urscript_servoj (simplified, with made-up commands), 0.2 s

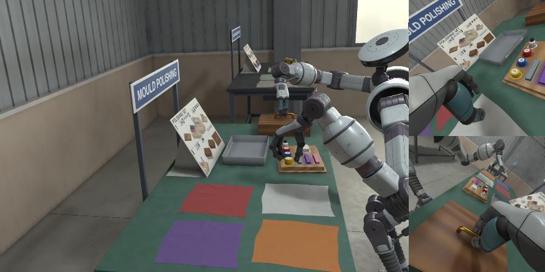R joints 118 49 -70 104 117 -80 -48, 665 -121 110, -1 0 -100, -23 97 0, 8, tips 21 46 153, 30 75 155, 6 75 155. L joints 17 60 61 122 83 -100 -2, 463 599 137, 0 -1 -100, -98 17 0, 42, tips 21 -26 153, 30 -89 155, 5 -89 154. Torso joints 294. Base. Camera 111 2077 733, 41 -85 -31, -91 -42 -6
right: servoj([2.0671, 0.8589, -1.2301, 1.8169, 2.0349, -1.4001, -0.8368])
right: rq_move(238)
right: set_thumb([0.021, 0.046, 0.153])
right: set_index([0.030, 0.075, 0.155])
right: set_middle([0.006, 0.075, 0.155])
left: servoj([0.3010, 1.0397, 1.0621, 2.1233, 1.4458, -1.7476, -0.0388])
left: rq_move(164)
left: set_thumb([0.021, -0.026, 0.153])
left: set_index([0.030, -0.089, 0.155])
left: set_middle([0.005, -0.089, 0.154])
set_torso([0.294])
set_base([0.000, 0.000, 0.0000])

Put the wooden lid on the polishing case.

right: rq_move(255)
right: set_thumb([0.025, 0.078, 0.138])
right: set_index([0.029, 0.050, 0.145])
right: set_middle([0.007, 0.061, 0.149])
left: set_index([0.030, -0.090, 0.155])
left: set_middle([0.006, -0.088, 0.154])
